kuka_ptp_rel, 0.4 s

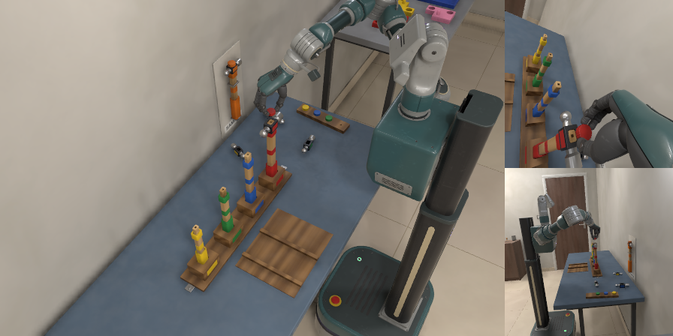R joints 119 38 -101 119 -88 52 -147, 453 46 345, 4 3 -100, 61 79 5, 19, tips 15 29 125, 23 63 125, 6 63 126, -10 43 56, -22 42 51. Torso joints 615. Base. Camera -137 971 1304, 39 -54 -74, -83 -55 -4

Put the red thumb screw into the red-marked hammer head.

PTP_REL {A1 -0.29, A2 -0.40, A3 -1.14, A4 0.22, A5 -0.69, A6 -1.24, A7 0.12}
GRIP(4.4)
SET_thumb({thumb_x -1.0, thumb_y -2.8, thumb_z 1.2})
